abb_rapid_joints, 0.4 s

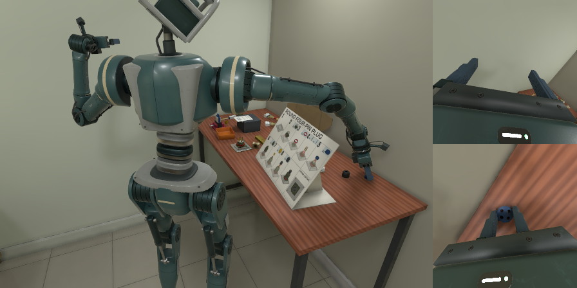R joints 67 71 -123 47 -84 40 84, 317 -750 16, -5 -40 -92, -99 12 0, 33. L joints 18 49 61 142 -119 97 16, 328 457 560, 98 19 -7, 19 -98 2, 110. Torso joints 481. Base. Camera -773 -374 674, 86 25 -46, 26 -96 -3
T_ROB_R: MoveAbsJ [67.3,70.9,-123.1,46.9,-83.8,39.8,83.7], vmax, fine, tool0;
T_ROB_R: g_MoveTo 32.7;
T_ROB_L: MoveAbsJ [18.3,49.3,60.7,142.2,-118.7,96.8,15.7], vmax, fine, tool0;
T_ROB_L: g_MoveTo 110.0;
Set_torso [480.5];
Set_base [0.0,0.0,0.0];

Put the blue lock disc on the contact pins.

T_ROB_R: MoveAbsJ [76.8,76.9,-123.4,56.3,-93.1,46.8,82.6], vmax, fine, tool0;
T_ROB_R: g_MoveTo 25.1;
T_ROB_L: MoveAbsJ [18.3,49.2,60.8,142.2,-118.6,96.8,15.6], vmax, fine, tool0;
Set_base [0.1,0.0,0.0];
